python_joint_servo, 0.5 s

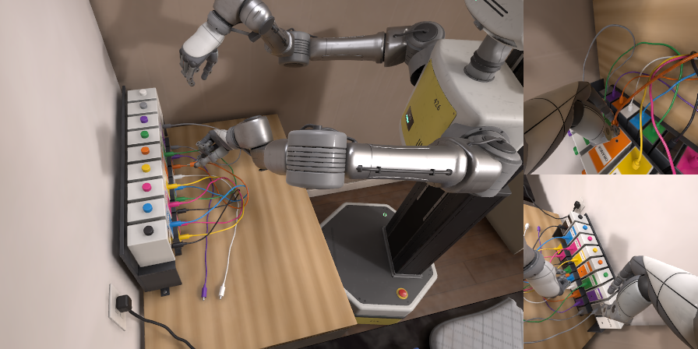R joints 71 25 -26 94 47 -100 6, 739 -74 384, 19 -18 -97, 71 71 1, 12, tips 15 31 134, 16 71 136, 7 47 80, -11 43 71. L joints 101 36 -123 102 20 -44 35, 747 40 166, 76 41 -50, -25 90 35, 1, tips 16 -38 134, 19 -61 136, 7 -49 68, -11 -46 60. Torso joints 644. Base. Camera 568 691 966, -2 -61 -79, -100 -3 4
right.servo_j([1.244, 0.441, -0.449, 1.648, 0.825, -1.747, 0.096])
right.gripper.move(0.012)
right.move_thumb(0.015, 0.031, 0.134)
right.move_index(0.016, 0.071, 0.136)
right.move_middle(0.007, 0.047, 0.080)
right.move_ring(-0.011, 0.043, 0.071)
left.servo_j([1.770, 0.621, -2.151, 1.777, 0.355, -0.768, 0.604])
left.gripper.move(0.001)
left.move_thumb(0.016, -0.038, 0.134)
left.move_index(0.019, -0.061, 0.136)
left.move_middle(0.007, -0.049, 0.068)
left.move_ring(-0.011, -0.046, 0.060)
torso.move(0.644)
base.move(0.000, 0.000, 0.000)

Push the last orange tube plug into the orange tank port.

right.servo_j([1.245, 0.442, -0.449, 1.647, 0.827, -1.748, 0.096])
right.move_thumb(0.015, 0.030, 0.134)
right.move_index(0.016, 0.070, 0.136)
right.move_middle(0.006, 0.047, 0.080)
left.servo_j([1.718, 0.609, -2.146, 1.596, 0.355, -0.623, 0.550])
left.gripper.move(0.000)
left.move_thumb(0.020, -0.065, 0.123)
left.move_index(0.022, -0.033, 0.123)
